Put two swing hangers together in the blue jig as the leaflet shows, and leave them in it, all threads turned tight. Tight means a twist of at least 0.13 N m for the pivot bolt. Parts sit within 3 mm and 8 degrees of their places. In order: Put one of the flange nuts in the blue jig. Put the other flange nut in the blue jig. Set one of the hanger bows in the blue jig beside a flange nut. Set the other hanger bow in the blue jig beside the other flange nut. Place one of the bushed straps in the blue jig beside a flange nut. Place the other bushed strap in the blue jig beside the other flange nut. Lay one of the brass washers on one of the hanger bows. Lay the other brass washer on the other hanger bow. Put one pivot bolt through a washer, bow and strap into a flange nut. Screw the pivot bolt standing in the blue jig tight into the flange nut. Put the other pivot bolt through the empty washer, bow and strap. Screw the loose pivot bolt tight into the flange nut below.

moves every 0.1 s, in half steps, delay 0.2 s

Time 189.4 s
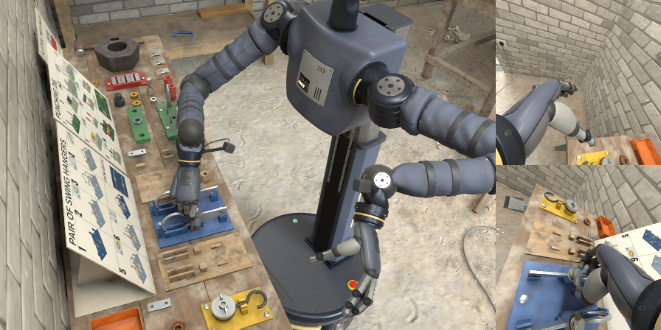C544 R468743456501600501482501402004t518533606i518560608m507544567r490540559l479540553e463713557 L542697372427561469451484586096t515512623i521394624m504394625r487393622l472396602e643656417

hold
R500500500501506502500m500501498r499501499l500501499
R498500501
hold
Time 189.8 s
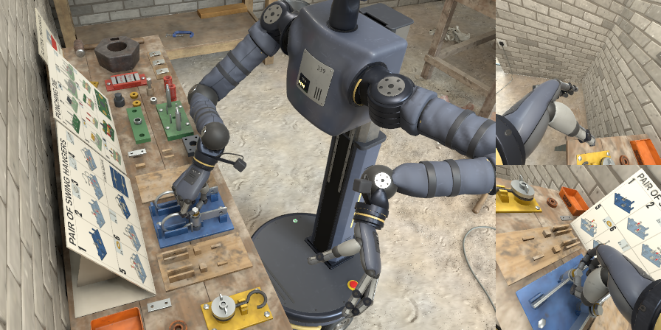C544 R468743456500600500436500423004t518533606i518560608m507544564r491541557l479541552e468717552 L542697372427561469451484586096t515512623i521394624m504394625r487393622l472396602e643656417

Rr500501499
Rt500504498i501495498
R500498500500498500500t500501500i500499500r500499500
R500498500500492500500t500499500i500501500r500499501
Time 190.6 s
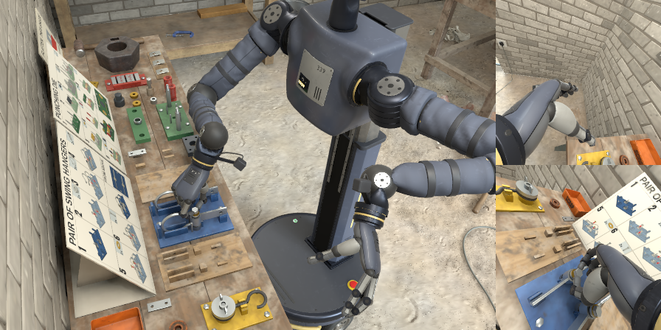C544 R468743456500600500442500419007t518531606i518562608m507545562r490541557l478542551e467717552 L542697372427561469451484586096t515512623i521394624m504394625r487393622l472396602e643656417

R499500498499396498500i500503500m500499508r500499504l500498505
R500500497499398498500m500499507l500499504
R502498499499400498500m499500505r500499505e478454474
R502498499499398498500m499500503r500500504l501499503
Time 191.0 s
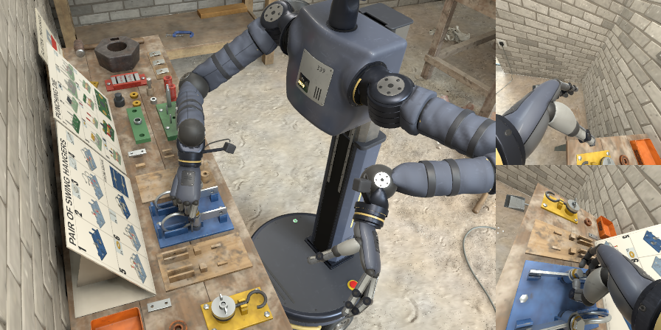C544 R468743456500600501502501400014t517527607i517567608m507544568r490541560l478540553e460710557 L542696373427561469451485586096t515512623i521394624m504394625r487393622l472396602e643656417

R502498499499394498500m500501502r500500504l501499503
R504500499500392497500e513460412
R504498499502390499500m500500501l500500502
R502498499500394500500
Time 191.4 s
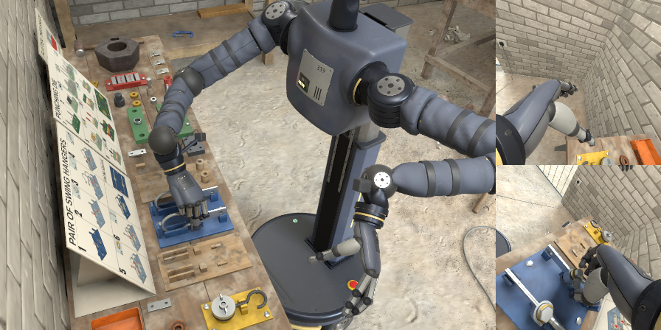C544 R468743455499600500570501429014t517527607i518567608m506543573r490540565l479539558e458701548 L542696373427561469451485586096t515512623i521394624m504394625r487393622l472396602e643656417

R503498500500430500500
R501498502500472500500
hold
hold
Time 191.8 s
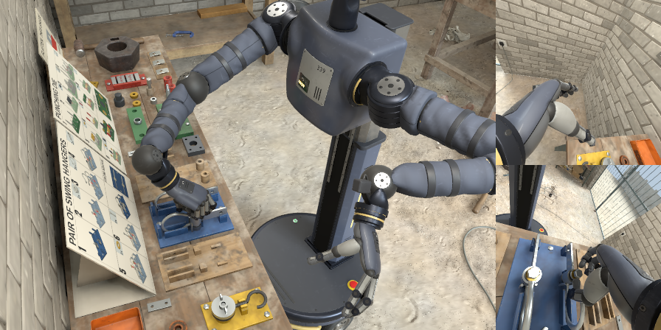C544 R469743455500600500599500490014t517527607i518567608m506543574r490540566l478539559e463693529 L542697372427561469451484586096t515512623i521394624m504394625r487393622l472396602e643656417

hold
hold
Rt500505500i500495500
R500500500501502502500
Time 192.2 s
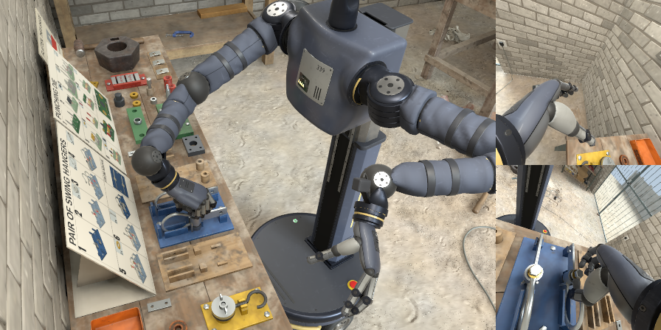C544 R469743455500600500600500493014t517527607i518567608m506543574r490540566l478539559e464693528 L542696373427561469451485586096t515512623i521394624m504394625r487393622l472396602e643656417

Ri500495500
R500500500500506500500i501495500
R500500500500516500500t500497500i500495500
R500500500500532500500i500495500
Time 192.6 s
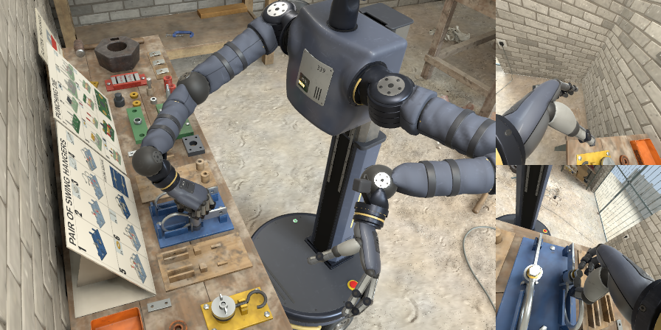C544 R469743455500600500600500492007t517531607i518563608m506543574r490540566l478539559e464692528 L542697372427561469451485586096t515512623i521394624m504394625r487393622l472396602e643656417

R498502501500564500500t501501499i500499499e472524565
R497502502500594500500t501505497i501497497m500500498r500500498l501501498
R495500504497606500500t501509496i501494496m500500497r500500497
R497500502497606500500t501506497m500500497l501501497
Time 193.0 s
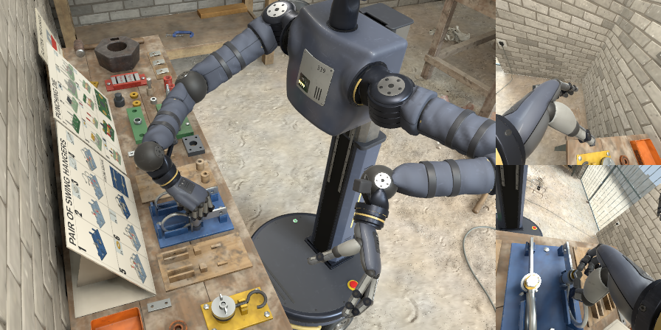C544 R469743455499600501594501466008t517528607i518559608m506543574r490540566l478539559e461696536 L542697372427561469451484586096t515512623i521394624m504394625r487393622l472396602e643656417

R501498502497604500500t501506498i502492497m500500497r500500497e502546569
R501498502497604500500m500500497r500500497l500500498e518554549
R498500501500602500500m500500497r500500497l500500498
R498500501500602500500m500500497r500500497l500500498
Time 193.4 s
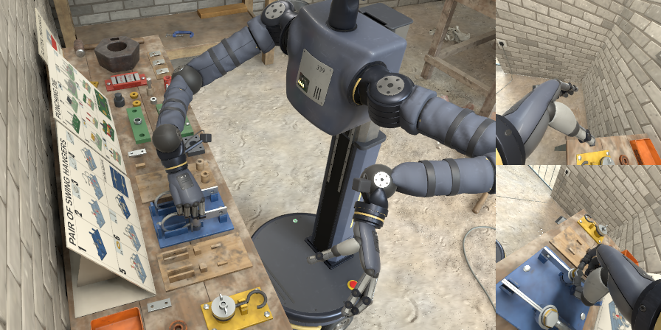C544 R468743455500600501543501410004t518532606i518560607m506543571r490540563l479540556e457703554 L542696373427561469451485586096t515512623i521394624m504394625r487393622l472396602e643656417

R501500502498604501500
R501500502500608503500i500492496m500500497r500501497l500501498
R501498502500588503500
R501498502500546503500
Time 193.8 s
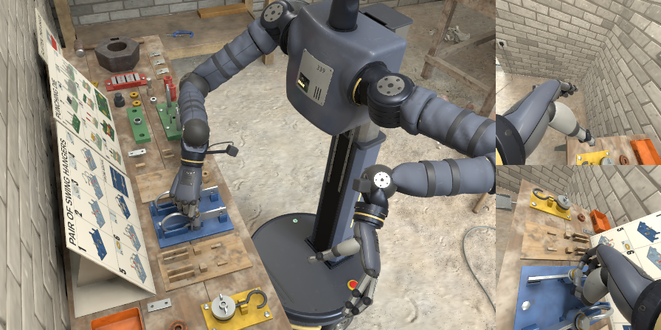C544 R468743456501600500470501405004t518532606i520560608m506543567r490540559l479540554e462712557 L542696373427561469451485586096t515512623i521394624m504394625r487393622l472396602e643656417

Rm500501498r500501499l500501498
hold
hold
Rt500506497m500501499r499501499
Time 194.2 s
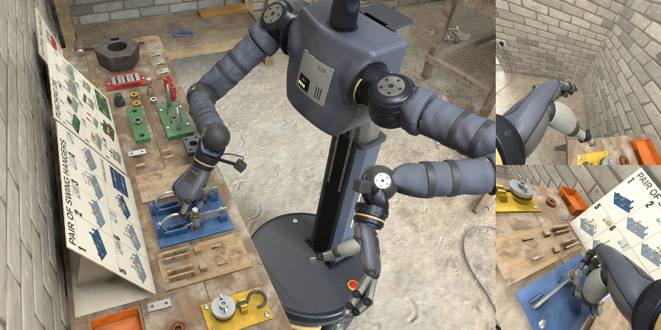C544 R468743456500600500435500424004t518532606i518560608m506544564r490541557l478541552e467716552 L542697372427561469451484586096t515512623i521394624m504394625r487393622l472396602e643656417

Rt500504498i501494497
R500498500500498500500t500501499i500498499r500501500
R500500500502494499500t500499500i500501500m500499501r501499501
R500500500500482500500t500497501i500502500
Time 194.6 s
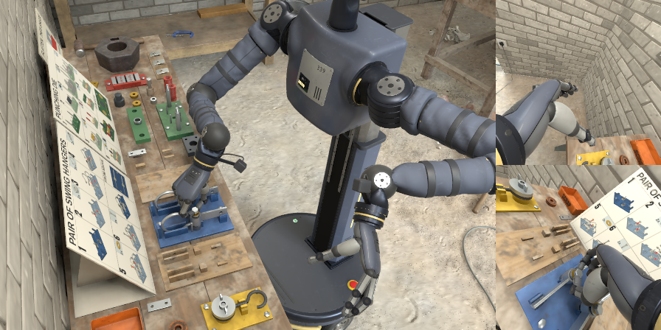C544 R468743456499600500435500424005t518532606i518560608m506545563r490542556l478542551e467716551 L542697372427561469451484586096t515512623i521394624m504394625r487393622l472396602e643656417

R499500498500464500500t500496500i500503499
R499500498502432499500t500496500i500504500
R500500500502406499500i499505500m500499505r500499502l501498502
R500500500499398498500m500499507r499499506l500498505
